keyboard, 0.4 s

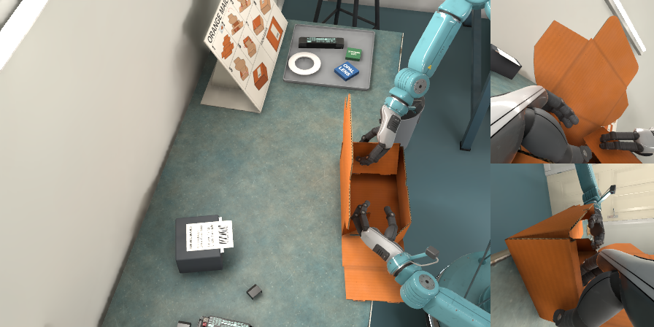R 258 1251 951, -65 76 1, -8 -6 -100, 43, tips 15 21 124, 20 81 125, 4 76 125. L 268 1233 755, 14 8 99, 97 19 -15, 39, tips 15 -21 124, 21 -73 125, 7 -76 125. Base. Camera 2114, -4 80 59, 100 5 0

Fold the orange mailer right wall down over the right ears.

R> d1 w2 i2 x2 L> x4 thumb 0 -2 0 index 0 1 0 middle 0 1 0
